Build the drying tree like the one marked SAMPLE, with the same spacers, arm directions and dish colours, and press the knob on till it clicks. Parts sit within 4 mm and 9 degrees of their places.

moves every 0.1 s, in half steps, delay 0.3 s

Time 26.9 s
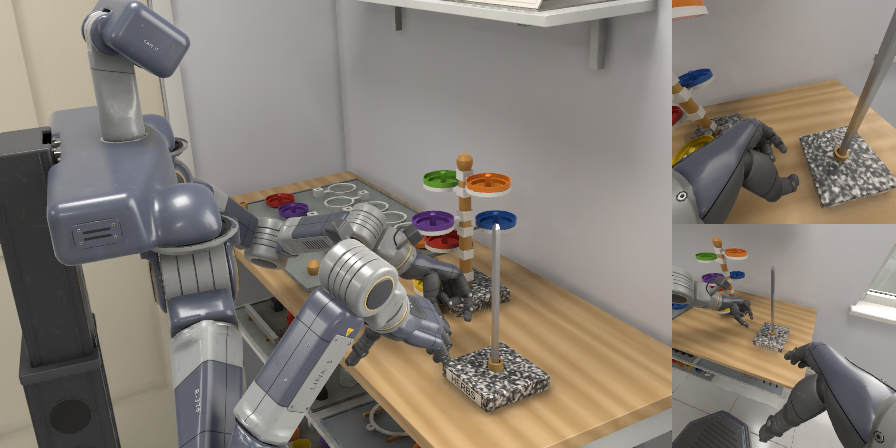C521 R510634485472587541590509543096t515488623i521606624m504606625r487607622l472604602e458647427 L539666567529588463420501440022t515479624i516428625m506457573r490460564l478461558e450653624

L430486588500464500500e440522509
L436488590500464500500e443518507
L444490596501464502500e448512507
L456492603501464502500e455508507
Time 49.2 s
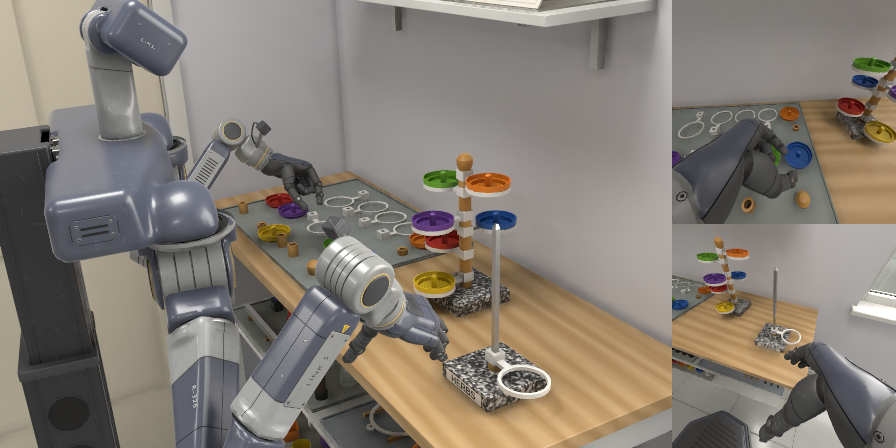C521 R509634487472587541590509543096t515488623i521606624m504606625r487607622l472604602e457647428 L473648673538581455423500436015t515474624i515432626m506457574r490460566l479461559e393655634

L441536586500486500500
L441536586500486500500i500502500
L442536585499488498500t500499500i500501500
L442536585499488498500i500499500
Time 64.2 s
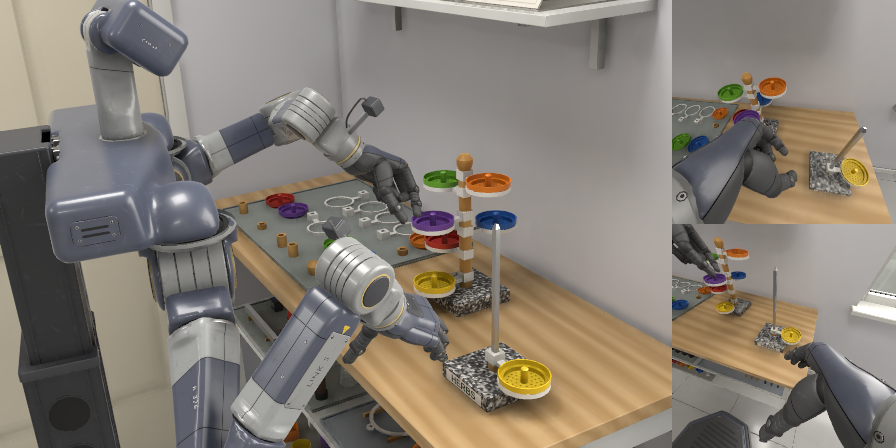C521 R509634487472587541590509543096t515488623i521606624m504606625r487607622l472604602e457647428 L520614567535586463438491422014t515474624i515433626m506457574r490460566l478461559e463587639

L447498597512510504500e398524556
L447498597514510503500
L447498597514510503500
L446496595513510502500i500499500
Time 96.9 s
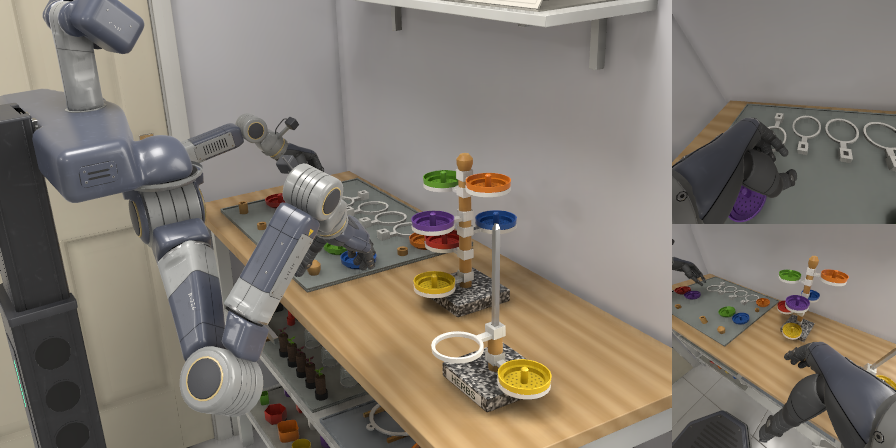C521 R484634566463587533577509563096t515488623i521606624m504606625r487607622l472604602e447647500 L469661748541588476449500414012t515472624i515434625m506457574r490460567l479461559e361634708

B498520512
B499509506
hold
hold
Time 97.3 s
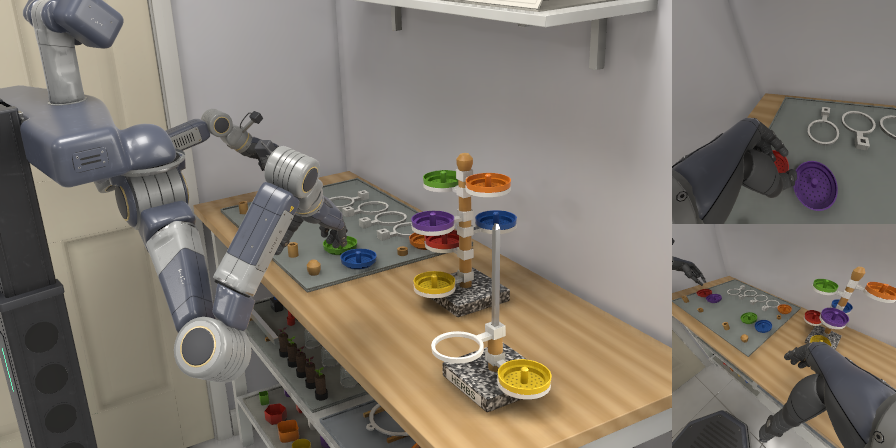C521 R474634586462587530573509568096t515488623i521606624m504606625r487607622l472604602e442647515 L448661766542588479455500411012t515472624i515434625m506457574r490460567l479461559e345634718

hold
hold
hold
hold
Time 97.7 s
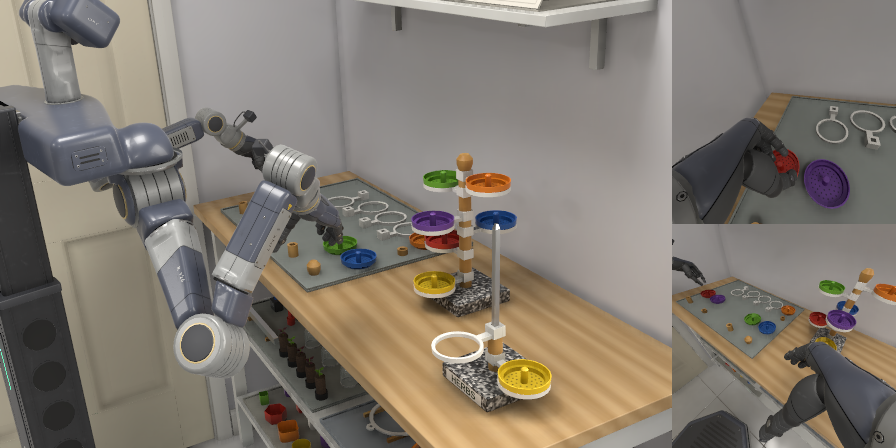C521 R475634586461587530573509568096t515488623i521606624m504606625r487607622l472604602e442647515 L448661766542589479455500411012t515472624i515434625m506457574r490460567l479461559e345634719

hold
hold
L488512522
L475524544
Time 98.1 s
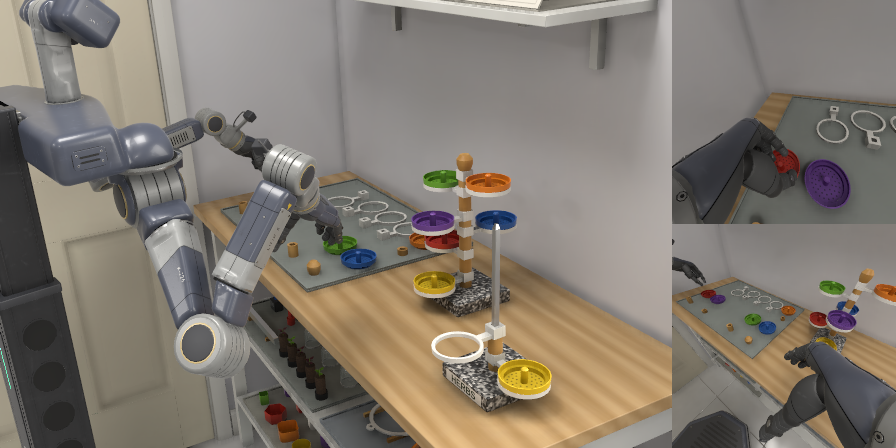C521 R474634587461587530572509568096t515488623i521606624m504606625r487607622l472604602e442647515 L447661767542588479456500410012t515472624i515434625m506457574r490460567l479461559e345634719

L473528547
L479524539
L489512524
L495504508
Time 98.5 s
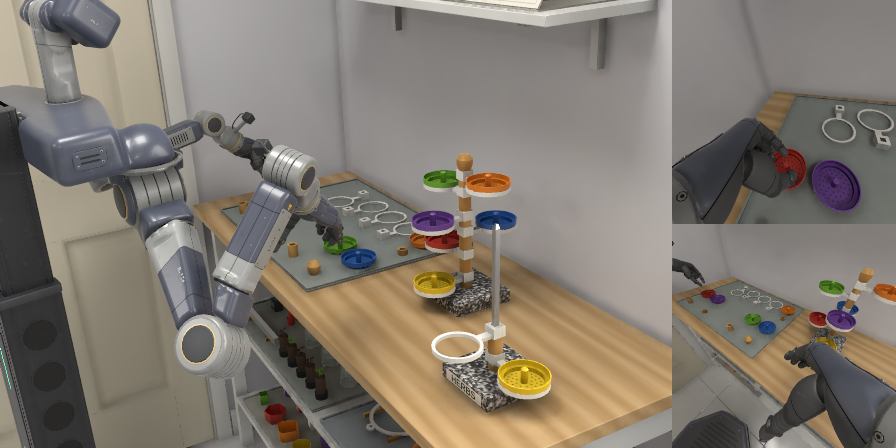C521 R474634587461587530572509568096t515488623i521606624m504606625r487607622l472604602e442647515 L444664773542588479455500410012t515472624i515434625m506457574r490460567l479461559e345635718

hold
hold
hold
L508514495
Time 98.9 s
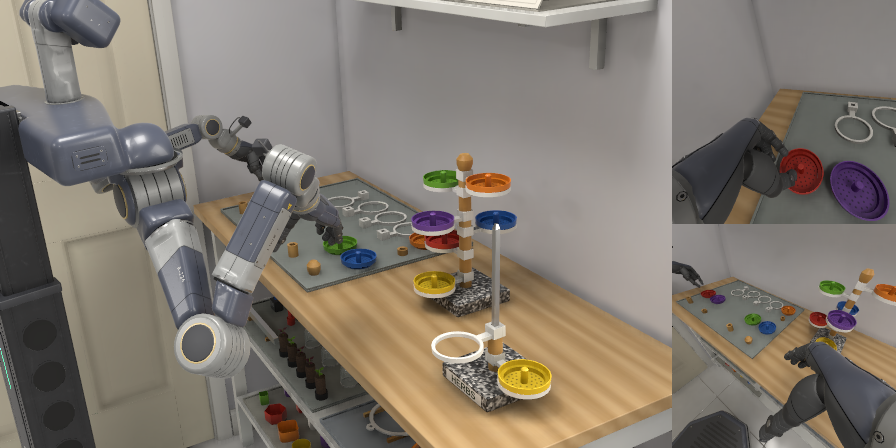C521 R474634587461587530572509568096t515488623i521606624m504606625r487607622l472604602e442647515 L442667777542588479455500410012t515472624i515434625m506457574r490460567l479461559e345635718

L518528491
L521536492
L516536492500498500500t500496500i500505500e512506497
L512532493
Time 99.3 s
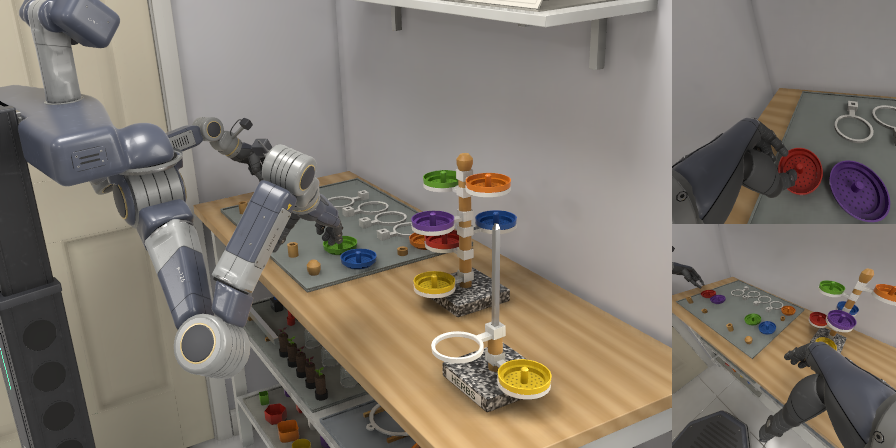C521 R474634587461587530572509568096t515488623i521606624m504606625r487607622l472604602e442647515 L444670776542588479455500411012t515472624i515434625m506457574r490460567l479461559e347636718

L505526497t500496500i501506500
L501516497t500496500i501506500
L499504498t500496500i501506500
Lt500496500i501506500
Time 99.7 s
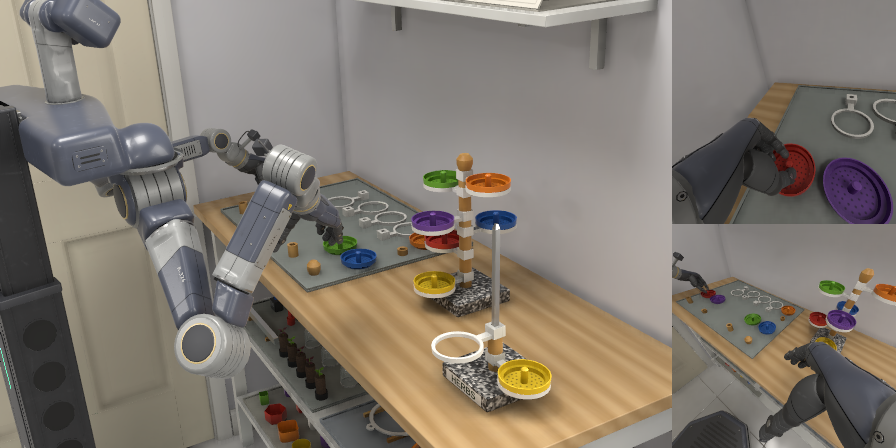C521 R474634587461587530572509568096t515488623i521606624m504606625r487607622l472604602e442647515 L447678775542588479456500410005t515469624i515439626m506457574r490460567l479461559e349638717

Lt500497499i500504498r500500499
Lt500492497i501509496m500500498r500500498l500500499
L499496498t501487495i502513494m500500497r500500497l500500497
L499472498t501486495i502513495m500500497r500500497l501500497
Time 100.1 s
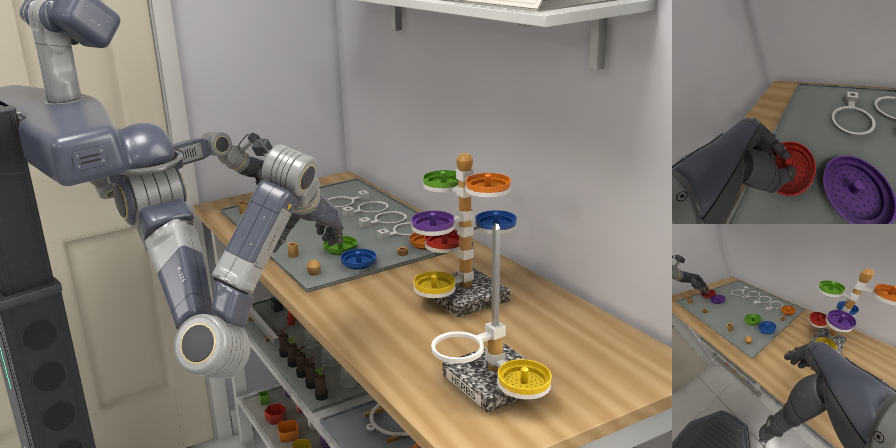C521 R474634587461587530572509568096t515488623i521606624m504606625r487607622l472604602e442647515 L447678775542588480456500410002t515467625i516443626m506457574r490460566l479461559e349638717

L500444493i502513495m500500497r500500497
L507432465m500500497r500500497l501499498
L513434433t502487496m500500497r500500497l500500498
L517446410m500500497r500500497l500500498e484496501
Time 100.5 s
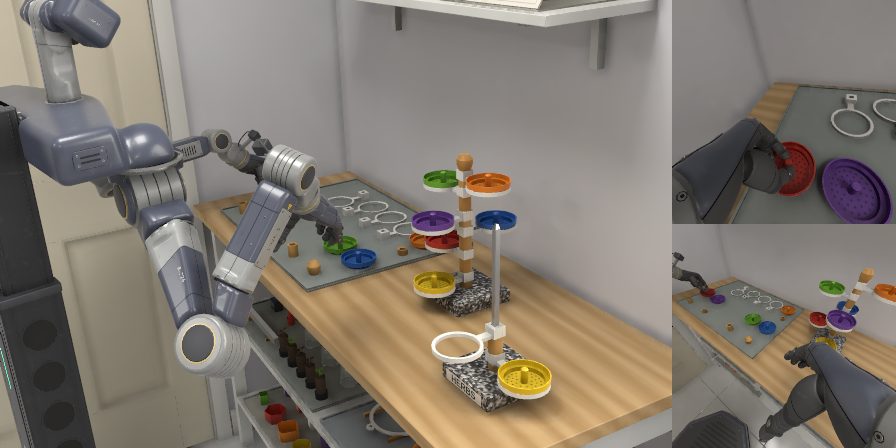C521 R474634587461587530572509568096t515488623i521606624m504606625r487607622l472604602e442647515 L447673775542588480456500410000t515466624i516444625m506457571r490460563l479461556e349637718

L521458397m500500497r500499497l500500498e490500499
L523464396e499502498
L522466395m500500497r500499498l500499498e509504499
L522464395e515500502
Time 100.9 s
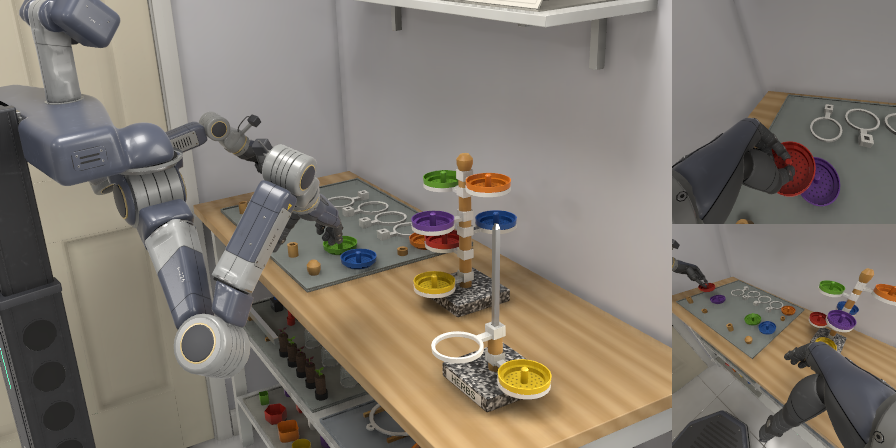C521 R474634587461587530572509568096t515488623i521606624m504606625r487607622l472604602e442647515 L451661757542589480456501410000t515466624i516444625m506456567r490460559l479461554e345636718

L522464395e524496504
L524462398500504500500m500499498r500499499l500499499e532490506
L525458400498508501500e538488507
L526454401497512499500e546480509
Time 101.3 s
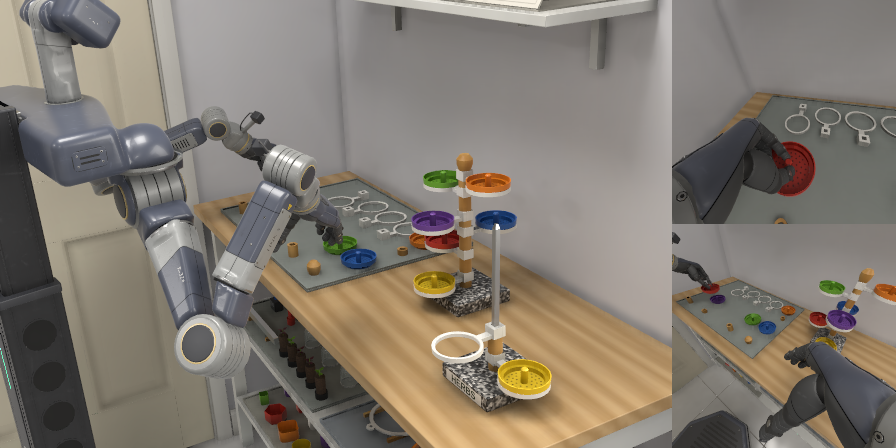C521 R474634587461587530572509568096t515488623i521606624m504606625r487607622l472604602e442647515 L456653735542588480456501410001t515466624i516444625m507456565r490459557l479460552e348636718

L526448406500514500500r499499499l500499500e550472512
L528442409500520500500e556464510
L531436413500524500500e556460507
L532432419500530500500e555458506
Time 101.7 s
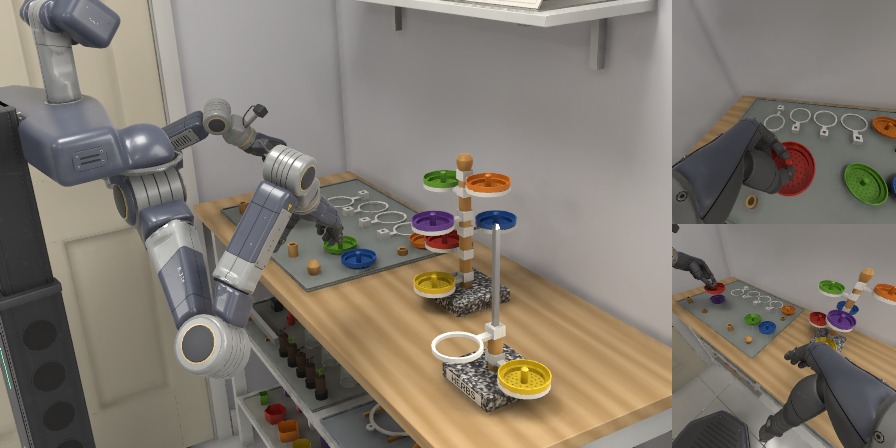C521 R474634587461587530572509568096t515488623i521606624m504606625r487607622l472604602e442647515 L462644713541588477450500414001t515466624i516444625m507455563r490458557l478459551e358632720

L532430423498534501500e556456503
L533428428498534501500e558452499
L532430433499534498500e555454494
L524444447499528498500
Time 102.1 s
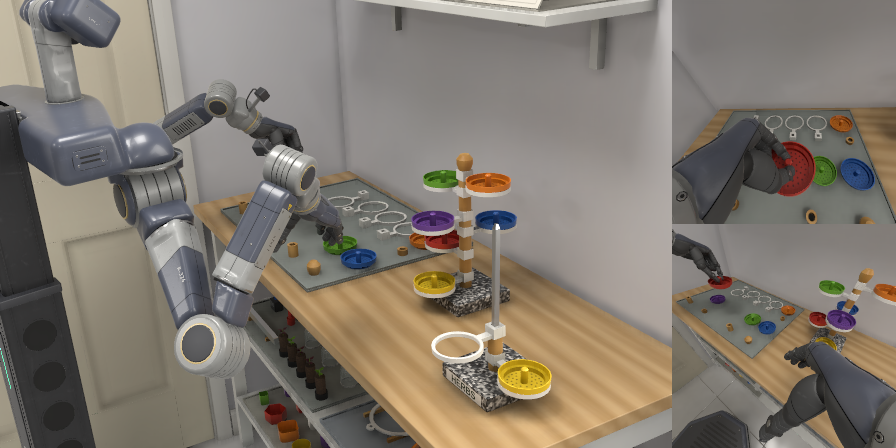C521 R474634587461587530572509568096t515488623i521606624m504606625r487607622l472604602e442647515 L469629695534589469432500426001t515466624i516444625m507455563r490458556l478458551e370622721

L516460464499520498500
L506478482t503486496r500499499
hold
hold
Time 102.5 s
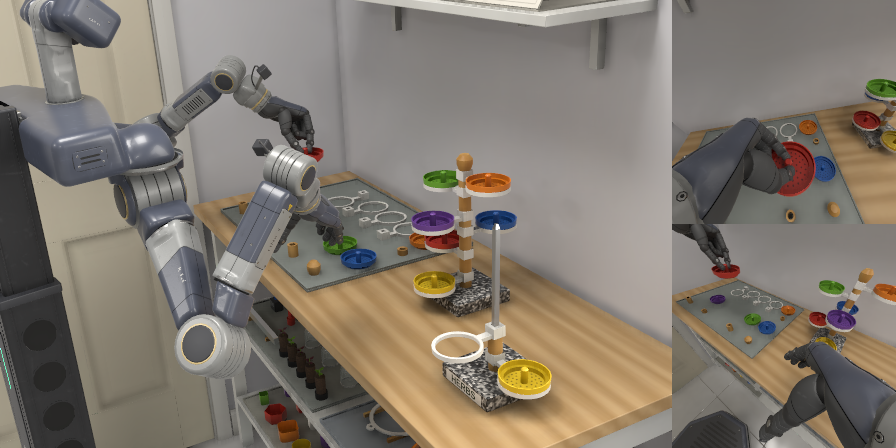C521 R474634587461587530572509568096t515488623i521606624m504606625r487607622l472604602e442647515 L475617683527588462419500442001t515466624i516444625m507455563r490458556l478458551e380614720

hold
hold
hold
hold
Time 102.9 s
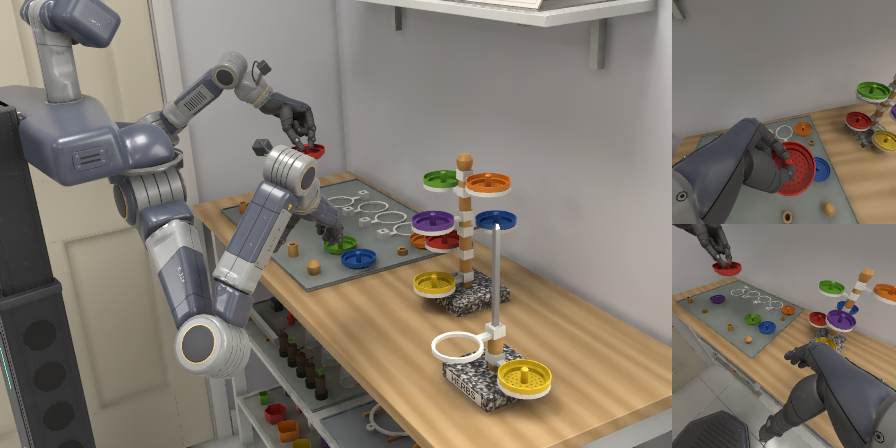C521 R474634587461587530572509568096t515488623i521606624m504606625r487607622l472604602e442647515 L475617682527588461418500442001t515466624i516444625m507455563r490457556l478458551e381614719

L497500502
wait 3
B500498499
B501491495
B501481490
B502470484
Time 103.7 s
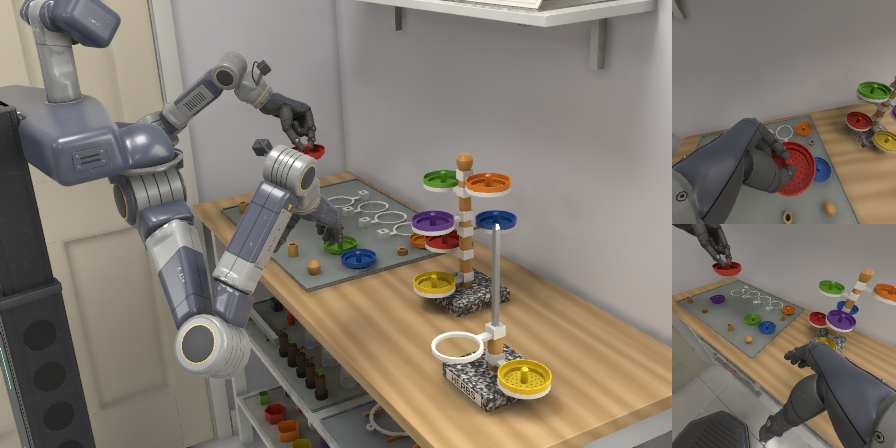C521 R474634587461587530572509568096t515488623i521606624m504606625r487607622l472604602e442647515 L475617682527588461418500442001t515466624i516444625m507455563r490457556l478458551e381614719

B503461479
B503454475
B503448471
B503443468
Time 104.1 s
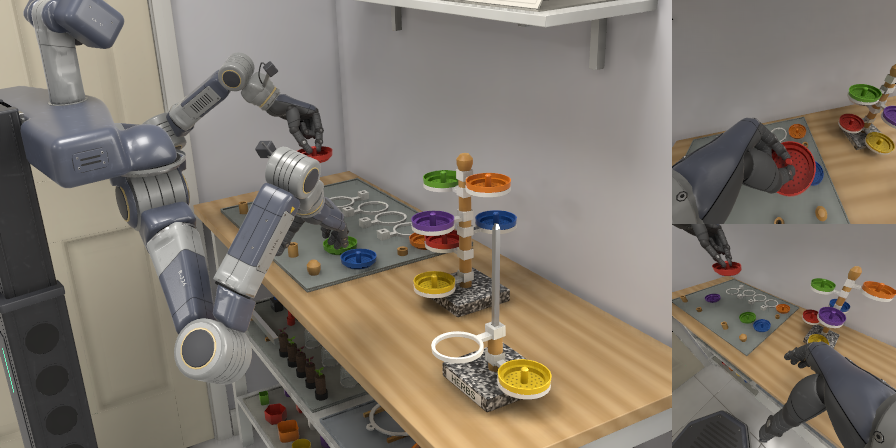C521 R479634576463587531575509566096t515488623i521606624m504606625r487607622l472604602e446647503 L483617672526588460416500445001t515466624i516444625m507455563r490457556l478458551e394614709

B503439467
B503437466
B503437465
B502438466
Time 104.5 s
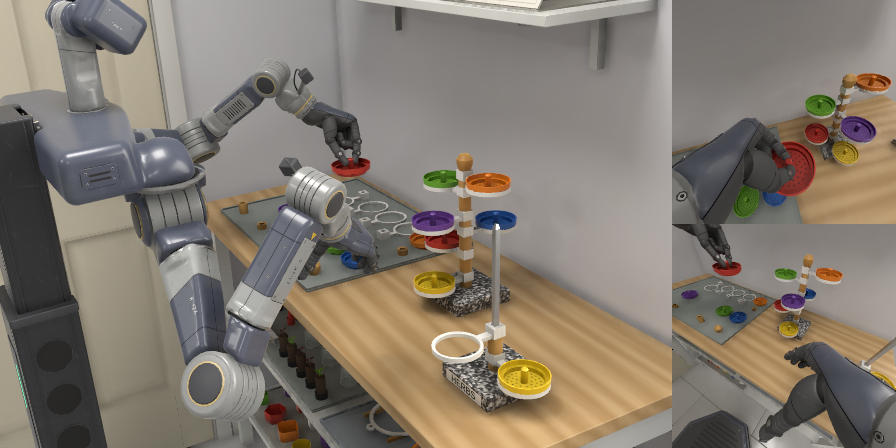C521 R492634547465587535581509559096t515488623i521606624m504606625r487607622l472604602e452647477 L505617642522588458412500453001t515466624i516444625m507455563r490457556l478458551e419614687

B502441468
B503446471
B503453474
B502460478
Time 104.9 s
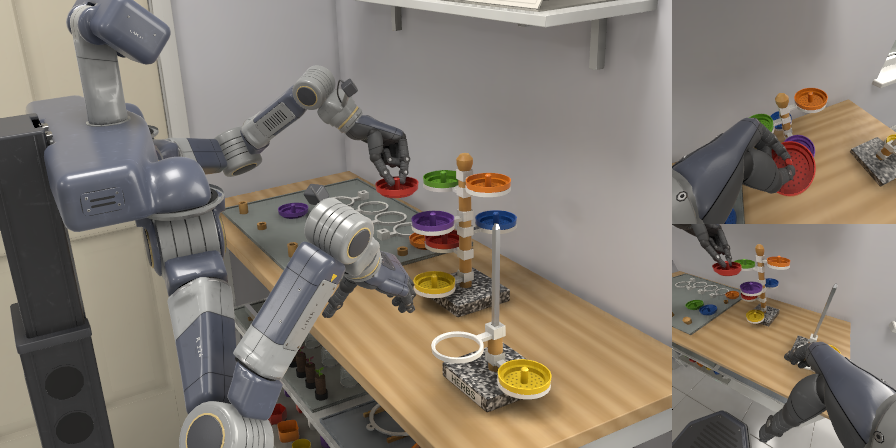C521 R503634512469587538586509550096t515488623i521606624m504606625r487607622l472604602e456647447 L526617605517588456407500463001t515466624i516444625m507455563r490457556l478458551e445614660

B502469482
B502478488
B501488493
hold
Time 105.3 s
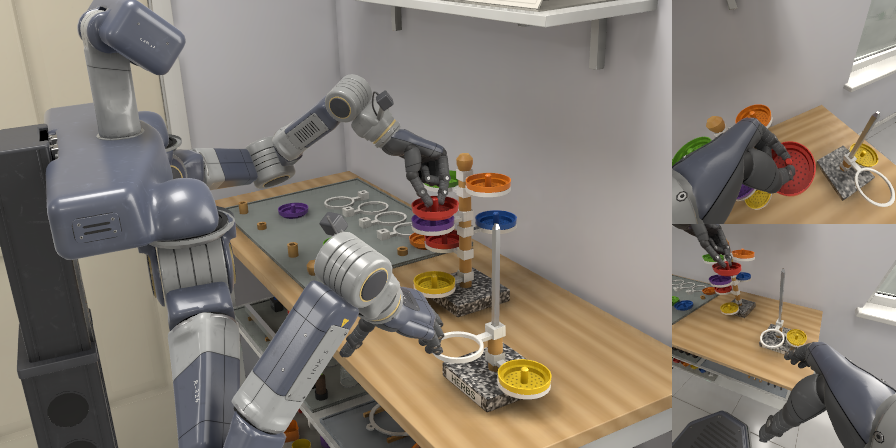C521 R509634487472587541590509543096t515488623i521606624m504606625r487607622l472604602e456647427 L538617578514588455405500470001t515466624i516444625m507455563r490457556l478458551e460614640

hold
hold
hold
hold
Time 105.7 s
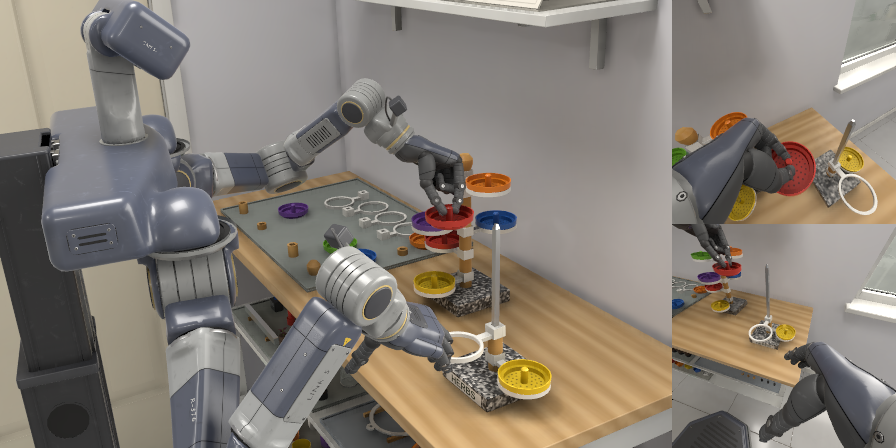C521 R510634481473587541590509542096t515488623i521606624m504606625r487607622l472604602e456647424 L541617571513588455404500472001t515466624i516444625m507455563r490457556l478458551e463614637

hold
hold
hold
hold
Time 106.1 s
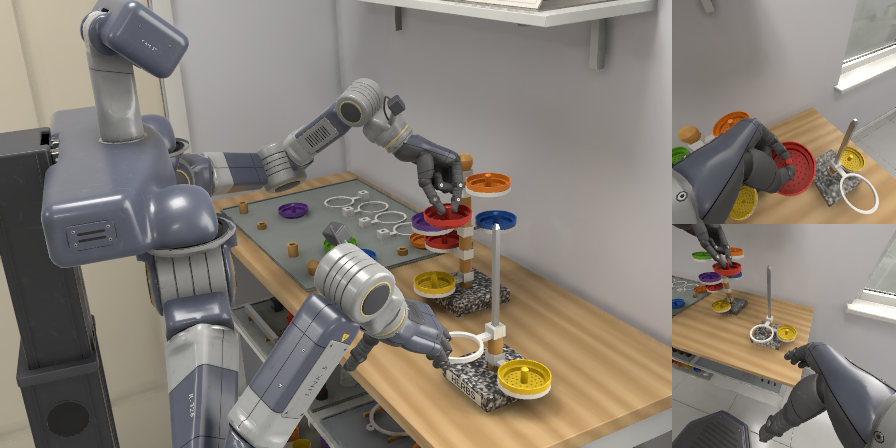C521 R510634481473587541590509542096t515488623i521606624m504606625r487607622l472604602e456647424 L541617572513588455404500472001t515466624i516444625m507455563r490457556l478458551e463614637

L494522483500502500500
L489548460
L486566440500504500500
L486572429
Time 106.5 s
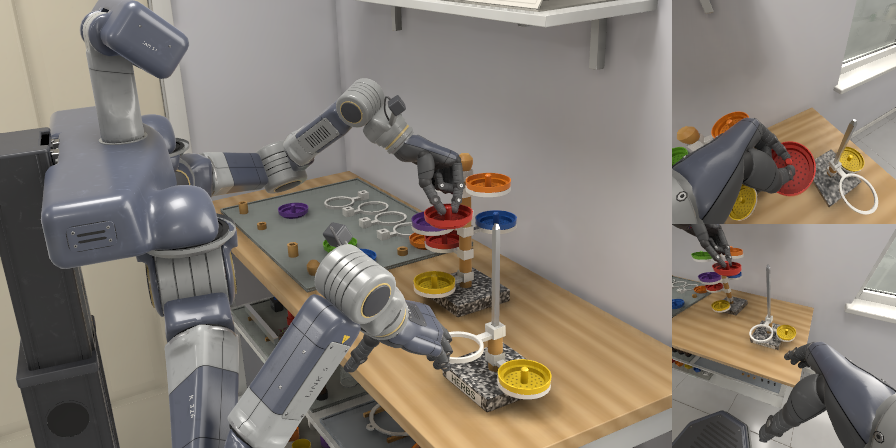C521 R509634481473587541590509542096t515488623i521606624m504606625r487607622l472604602e456647424 L541617571514588455404500471001t515466624i516444625m507455563r490457556l478458551e463615636

L487572419500504500500e518532468
L491568414e523526462
L495562409500502500500e531522452
L500554408500502500500e534518446
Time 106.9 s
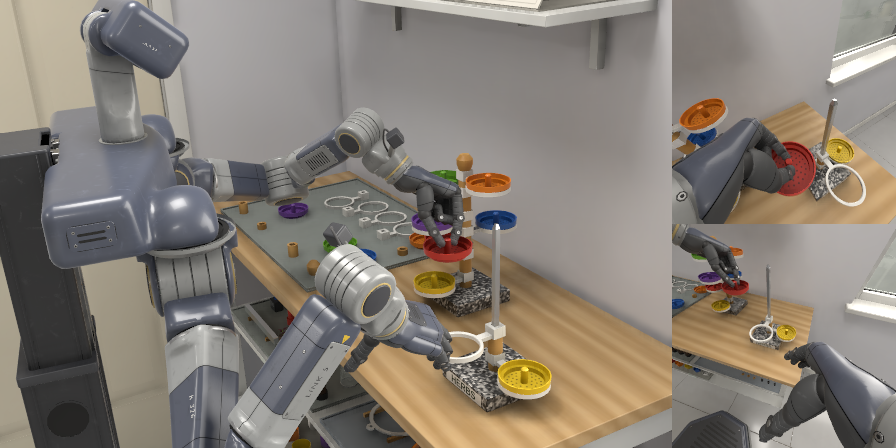C521 R510634481473587541590509542096t515488623i521606624m504606625r487607622l472604602e456647424 L539632558512588454403500474001t515466624i516444625m507455563r490457556l478458551e466623631

L501538422e529512449
L502524442e522508460
L500512469e512504478
L498504489t503486495i502512496
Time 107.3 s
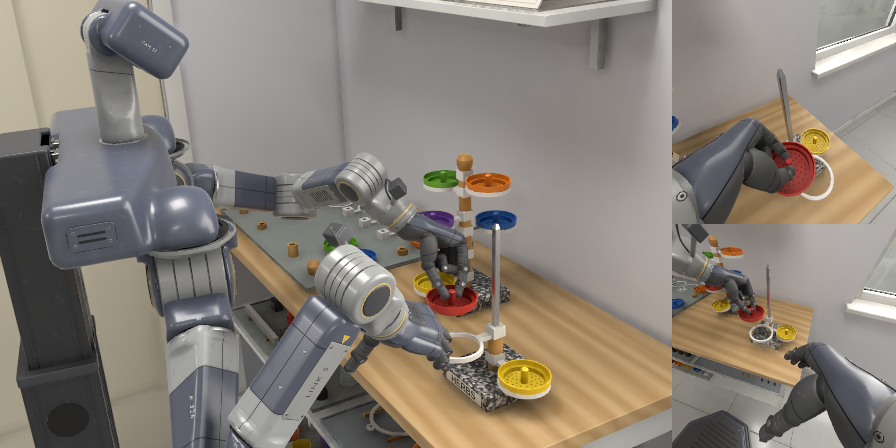C521 R510634481473587541590509542096t515488623i521606624m504606625r487607622l472604602e456647424 L538645538511588454403499476001t515466624i516444625m507455563r490457556l478458551e473627620

hold
hold
hold
hold
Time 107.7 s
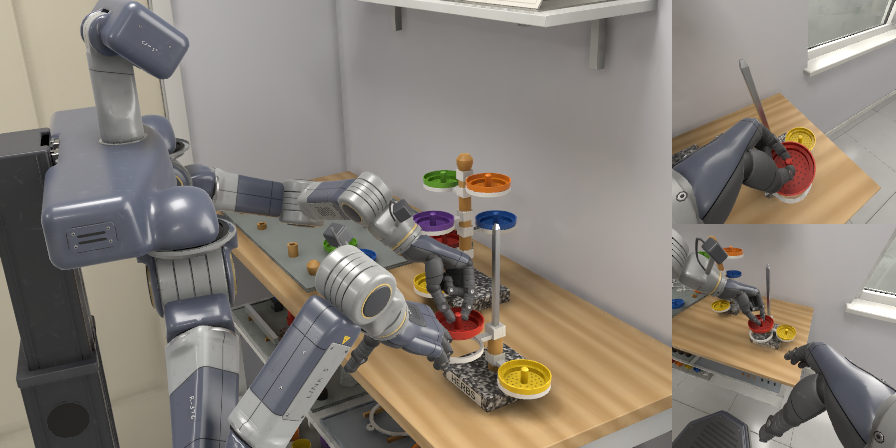C521 R510634481473587541590509542096t515488623i521606624m504606625r487607622l472604602e456647424 L539648532511588454403500476001t516465624i516443625m507455563r490457556l478458551e475628616

hold
Lt501488496i502514495
hold
hold
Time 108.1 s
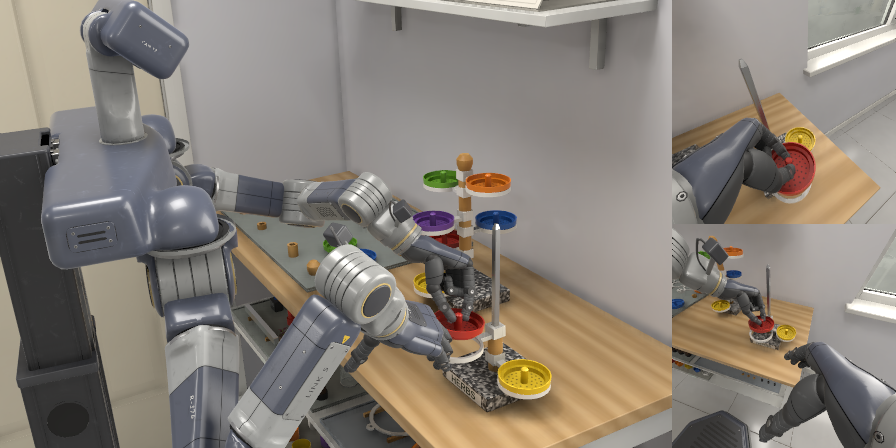C521 R510634481473587541590509542096t515488623i521606624m504606625r487607622l472604602e456647424 L539648532511588454403500476000t516464624i516443626m507455563r490457556l478458551e475628616

L492504503501500490500
L489510505501500483500
L489524505502500487500
L493534504501500494500
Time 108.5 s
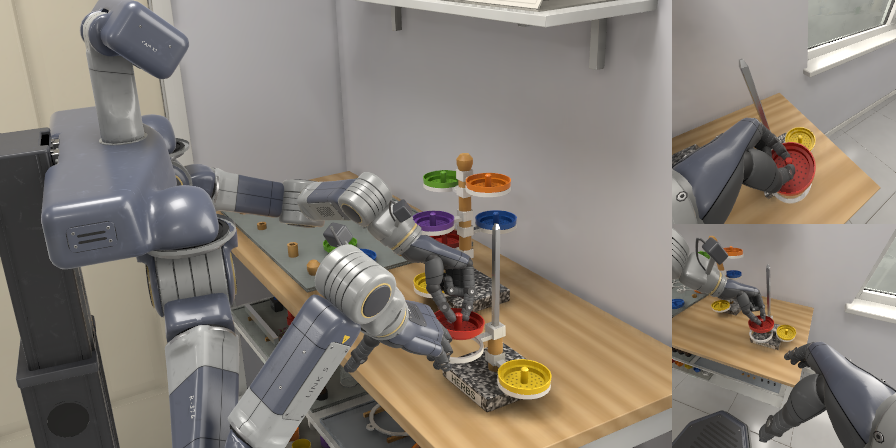C521 R510634481473587541590509542096t515488623i521606624m504606625r487607622l472604602e456647424 L539648532513588455403502476000t516464624i516443626m507455563r490457556l478458551e474628617

L497534502
L498526501
L498514501
hold
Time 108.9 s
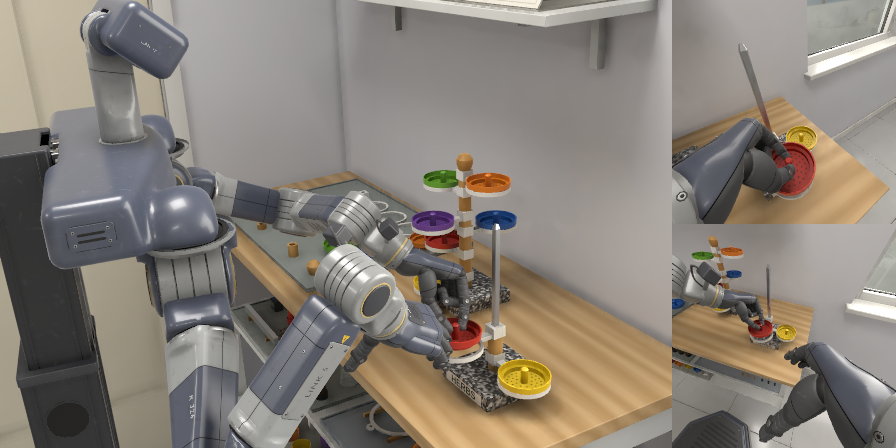C521 R510634481473587541590509542096t515488623i521606624m504606625r487607622l472604602e456647424 L538654532519588455403508476000t516464624i516443626m507455563r490457556l478458551e470634618

hold
hold
Lt500494498i501508497
Lt500501500i500501500
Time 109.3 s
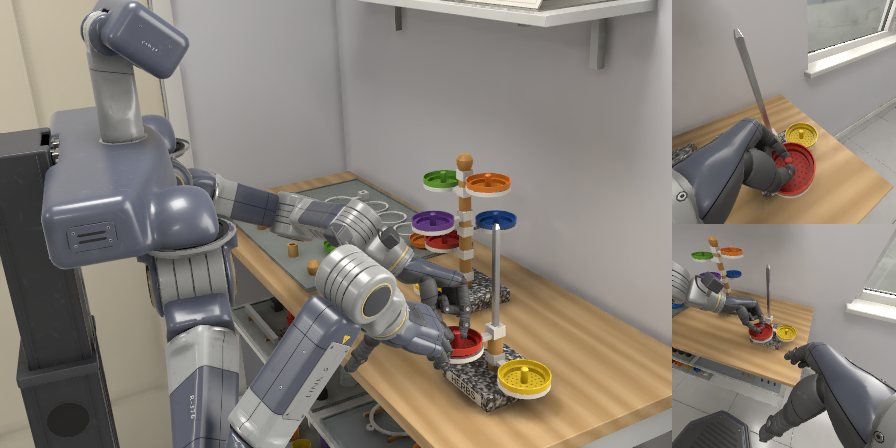C521 R510634481473587541590509542096t515488623i521606624m504606625r487607622l472604602e456647424 L538656532519588455403508476001t516464624i516443626m507455563r490457556l478458551e470635618

L498496501t500502500i500499500
L497490502t500503500i500498500e503490505
L494470513t500503500i499497499e502480515
L488450531t500499500i500500499
L478446559t500504500i499493500m500501503r500502502l500501502
L470452585m500503504r500501504l500501503e458488561
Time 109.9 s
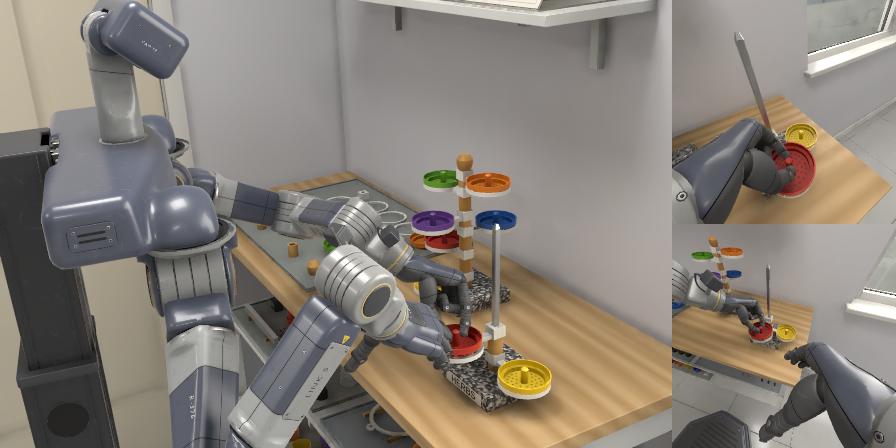C521 R510634481473587541590509542096t515488623i521606624m504606625r487607622l472604602e456647424 L538653533519588455403508476005t516468624i516440626m507455563r490457556l478458551e470633619

L465462599498500501500m500501507r500503505l501502505e441490572
L463468603499500503500t499503501i500498500m500500504r500501506l501501503
L463470603m500500503r500500504
L465470602m500501503r500500504l500500502e423498555
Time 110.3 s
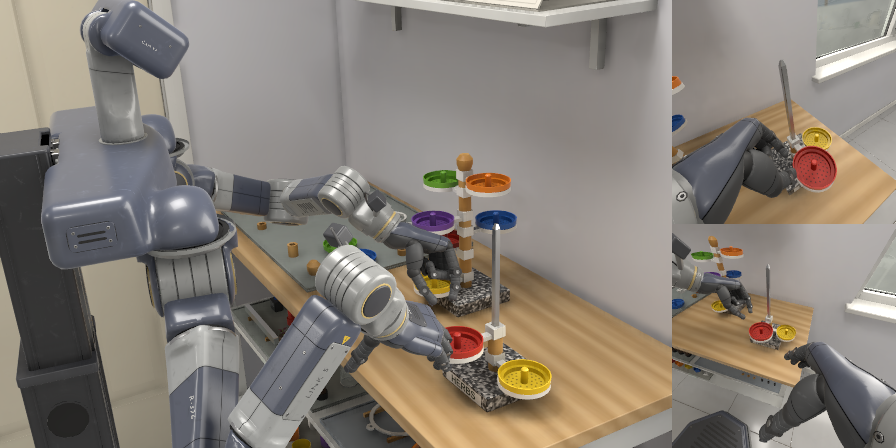C521 R510634481473587541590509542096t515488623i521606624m504606625r487607622l472604602e456647424 L532643550519587455403508476011t516471624i515434626m507458568r490459560l478459554e462630631

L463470600499502503500t500501500m500500502r500500502e421494551
L463470600i500499500m500500502r500500502e419494543
L460478603m500499502l500500502e415500534
L458484604501500502500t500501500r500500501
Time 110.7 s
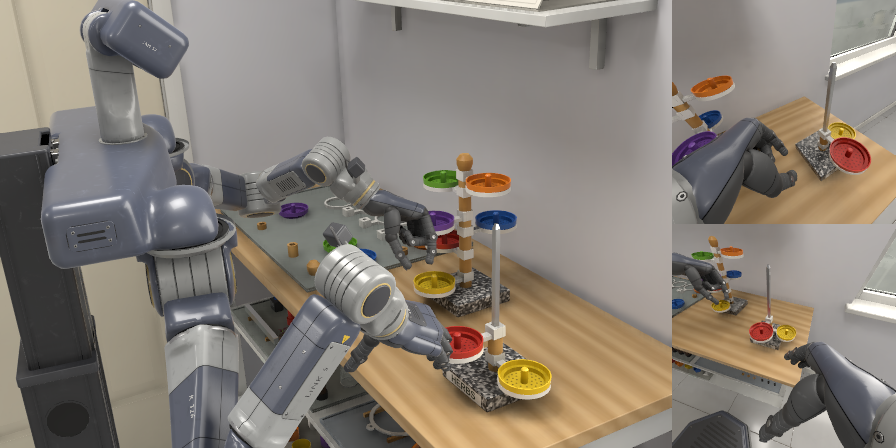C521 R510634481473587541590509542096t515488623i521606624m504606625r487607622l472604602e456647424 L524637572517588455403507476013t515473625i515433626m507458571r490460565l478460557e445630644

L456492603499500503500l501500501
L455500601499500503500t500501500m499499501l501501501
L452512598e415520499
L450520597t500501500i500499500e415520492
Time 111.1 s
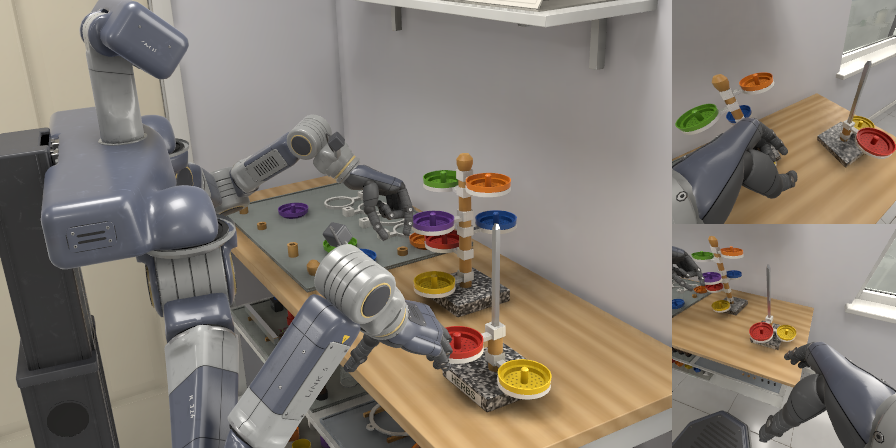C521 R509634481473587541590509542096t515488623i521606624m504606625r487607622l472604602e456647424 L516633594516588455403506476015t515474624i515432626m507457573r490460566l478460559e426631649

L446528595501500502500
L445532590t500501500
L447536589499500503500
L447538589t501501500i500499500e447518476
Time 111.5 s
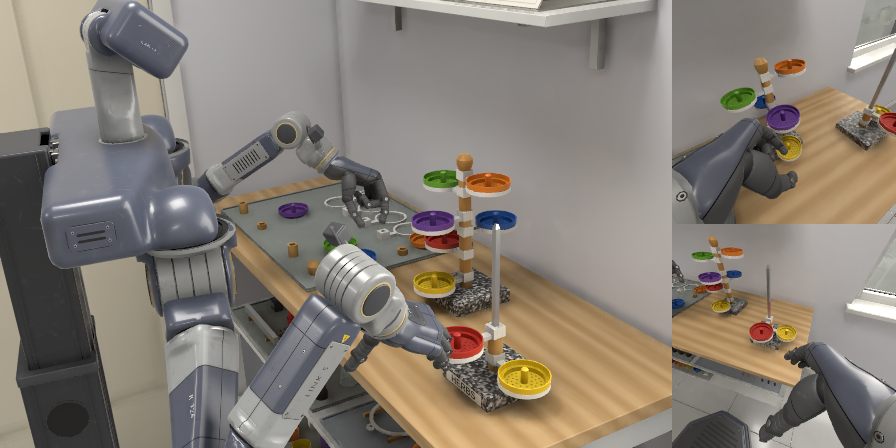C521 R509634481473587541590509542096t515488623i521606624m504606625r487607622l472604602e456647424 L505637616516588455403505476016t515475624i515431626m506456574r490460566l479461560e407637647

L445538590501502502500e452512480
L444538589t500501500e462510481
L444536589501500502500e471508483
L447536589t500501500i500499500e476502489
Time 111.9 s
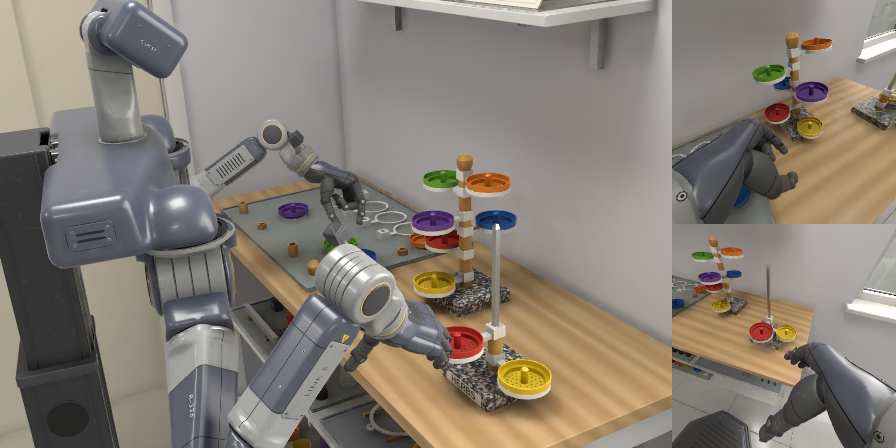C521 R509634481473587541590509542096t515488623i521606624m504606625r487607622l472604602e456647424 L494646635514588454403504476018t515476624i515430626m506456574r490460566l479461560e395642642

L447538589501500502500t500501500
L445536590t500501500
L445536590501500502500t500501500
L446536588499500503500t500501500i500499500e496482512
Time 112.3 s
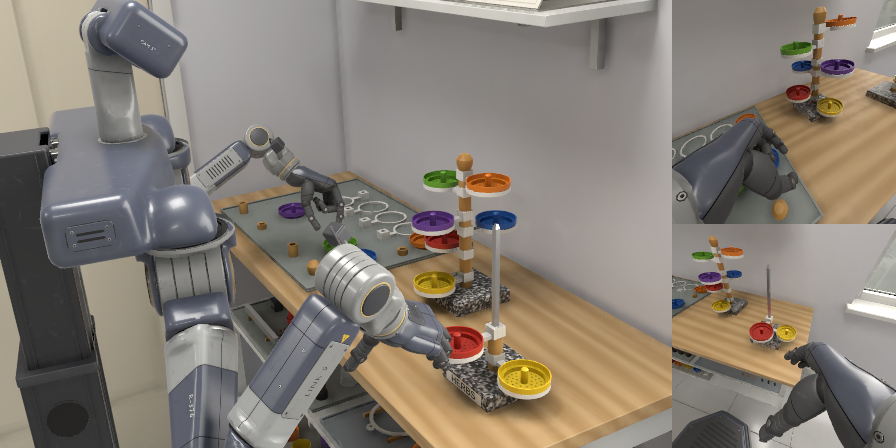C521 R509634481473587541590509542096t515488623i521606624m504606625r487607622l472604602e456647424 L482654655514588454403503476019t515477624i516429626m506456574r490460566l479461560e389644639

L446538588t500501500e499476517
L446536588502500503500t500501500
L453532579
L460526565
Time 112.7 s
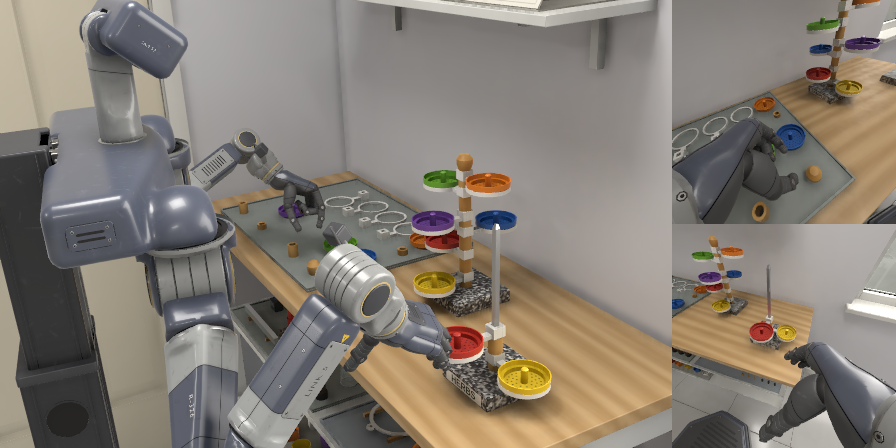C521 R509634481473587541590509542096t515488623i521606624m504606625r487607622l472604602e456647424 L470662675512588453403501476020t515478624i516428626m506456574r490460566l479461560e388640641

L473518543
L483510522
L492504510
hold
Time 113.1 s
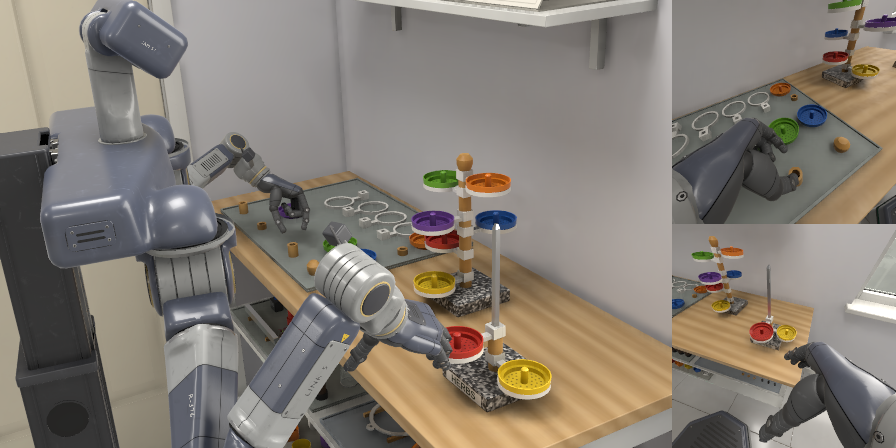C521 R509634482473587541590509542096t515488623i521606624m504606625r487607622l472604602e456647424 L462668689512588454403501476021t515478624i516428626m506456574r490460566l479461560e391636644

L498498501
hold
hold
hold
hold
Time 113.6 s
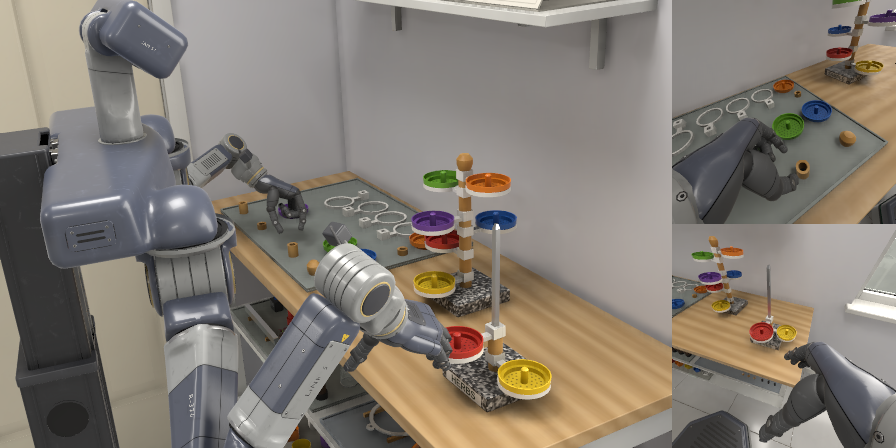C521 R509634481473587541590509542096t515488623i521606624m504606625r487607622l472604602e456647424 L461669691511588454403500476021t515478624i516428626m506456574r490460566l479461560e392636645

hold
L500498496
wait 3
L500514486
L503528475
L502536473e490520485
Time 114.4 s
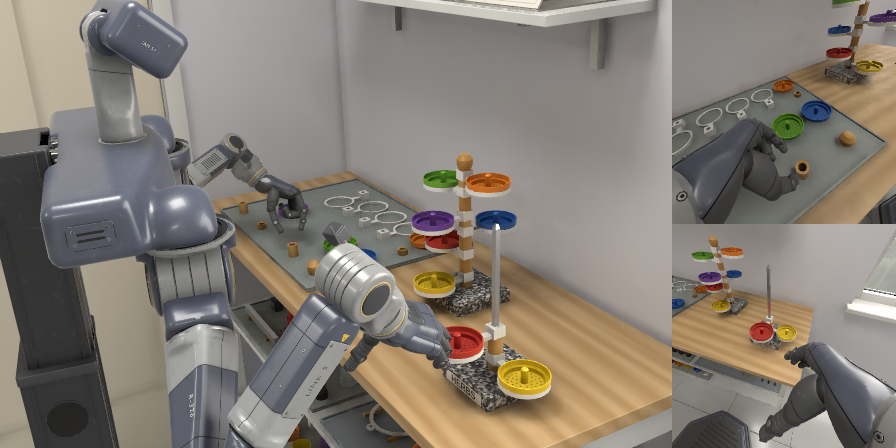C521 R509634481473587541590509542096t515488623i521606624m504606625r487607622l472604602e456647424 L461669691511588454403500476021t515478624i516428626m506456574r490460566l479461560e392636645

L501536478t500496500i499505500
L500532486t500495500i499506500
L501528490t500495500i500507500
L500516496t500496500i501507499
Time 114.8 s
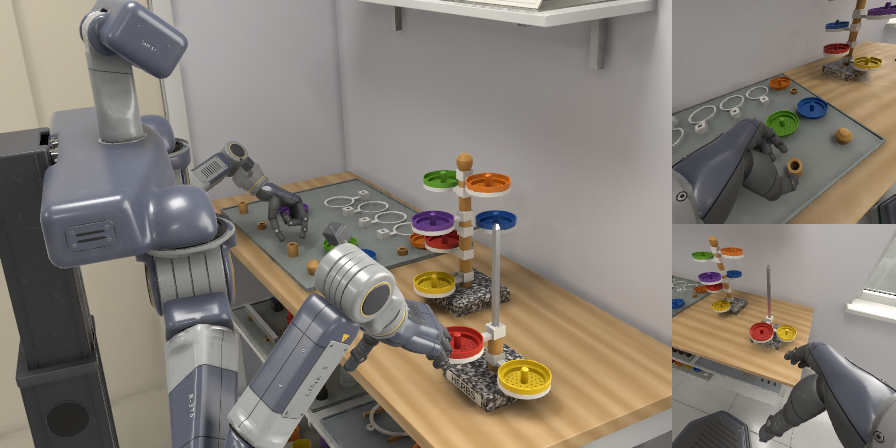C521 R509634481473587541590509542096t515488623i521606624m504606625r487607622l472604602e456647424 L462675686511588454403500476021t515478624i516428626m506456574r490460566l479461560e390640641

Lt500496500i501507500
L499498498t500499500i500503500
Lt500495498i500506498m500500499r500500499l500500499
Lt500494498m500500497r500500497l501500497
